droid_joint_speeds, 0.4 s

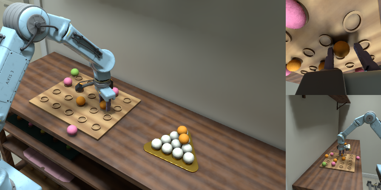R joints -7 36 -17 102 2 52 -7, 572 -46 39, 1 1 -100, -42 -91 -1, 48. Torso joints 436. Base. Camera -147 -617 758, 71 38 -59, 52 -85 8

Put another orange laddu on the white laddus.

[0.00, 0.00, 0.00, 0.00, 0.00, 0.00, 0.00, 0.52, 0.000, 0.000, 0.000, 0.000]
